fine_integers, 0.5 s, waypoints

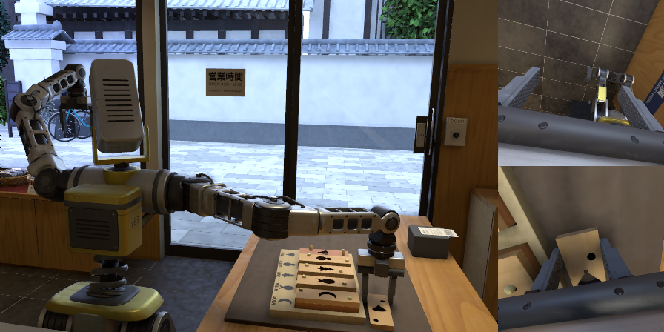R -8 -715 868, 0 0 -100, 0 -100 0, 51. L 432 376 1220, 0 0 -100, 0 -100 0, 110. Base. Camera -1086 -583 1403, 96 19 -19, 19 -98 2
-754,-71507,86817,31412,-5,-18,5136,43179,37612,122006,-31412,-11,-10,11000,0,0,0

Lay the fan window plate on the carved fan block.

2631,-68565,93116,31150,3873,10,4127,43183,37626,122000,-31413,-10,-8,11000,22,-1,2
